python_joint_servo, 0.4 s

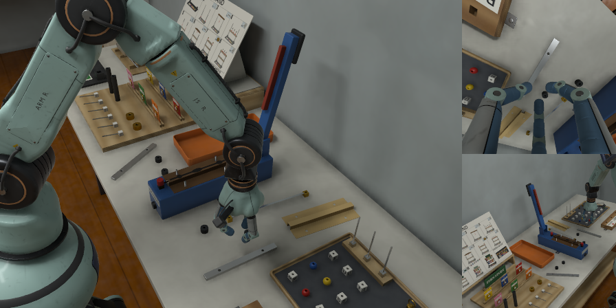R joints 29 21 117 10 36 -127, 363 -198 113, 1 3 -100, 0 100 3, 27, tips 0 -22 147, 19 10 146, -19 11 146. Torso joints 268. Base. Camera 13 -769 863, 39 68 -62, 87 -49 0
arm.servo_j([0.500, 0.362, 2.035, 0.175, 0.633, -2.209])
arm.gripper.move(0.027)
arm.move_thumb(0.000, -0.022, 0.147)
arm.move_index(0.019, 0.010, 0.146)
arm.move_middle(-0.019, 0.011, 0.146)
torso.move(0.268)
base.move(0.000, 0.000, 0.000)

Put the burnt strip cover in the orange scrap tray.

arm.servo_j([0.485, 0.330, 2.040, 0.120, 0.645, -2.147])
arm.move_index(0.018, 0.010, 0.147)
